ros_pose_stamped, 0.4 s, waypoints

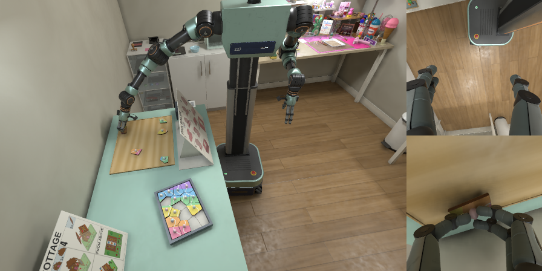R 207 -811 30, 16 -36 -92, 98 -2 18, 4, tips 0 -14 129, 12 11 132, -12 5 129. L 173 242 85, 0 -3 -100, -100 7 0, 126, tips 0 75 145, 12 -74 147, -12 -74 147. Base. Camera 1228 -217 930, -72 -5 -69, -1 100 -5
right_pose: {position: {x: 0.2071, y: -0.8105, z: 0.0299}, orientation: {x: 0.710, y: 0.674, z: -0.068, w: 0.192}}
right_gripper: {position: 0.0045}
right_thumb: {thumb_x: 0.0000, thumb_y: -0.0135, thumb_z: 0.1294}
right_index: {index_x: 0.0115, index_y: 0.0111, index_z: 0.1315}
right_middle: {middle_x: -0.0115, middle_y: 0.0051, middle_z: 0.1291}
left_pose: {position: {x: 0.1727, y: 0.2423, z: 0.0852}, orientation: {x: 0.683, y: -0.730, z: 0.010, w: 0.012}}
left_gripper: {position: 0.1261}
left_thumb: {thumb_x: 0.0000, thumb_y: 0.0751, thumb_z: 0.1454}
left_index: {index_x: 0.0115, index_y: -0.0741, index_z: 0.1465}
left_middle: {middle_x: -0.0115, middle_y: -0.0741, middle_z: 0.1465}
base: {forward: 0.0000, left: 0.0000, turn_left: 0.000}

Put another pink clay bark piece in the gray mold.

right_pose: {position: {x: 0.2554, y: -0.7853, z: 0.0744}, orientation: {x: 0.721, y: 0.662, z: -0.070, w: 0.191}}
right_gripper: {position: 0.0000}
right_thumb: {thumb_x: 0.0000, thumb_y: -0.0105, thumb_z: 0.1284}
right_index: {index_x: 0.0115, index_y: 0.0071, index_z: 0.1295}
right_middle: {middle_x: -0.0115, middle_y: 0.0060, middle_z: 0.1301}
left_pose: {position: {x: 0.1725, y: 0.2425, z: 0.0852}, orientation: {x: 0.683, y: -0.730, z: 0.010, w: 0.013}}
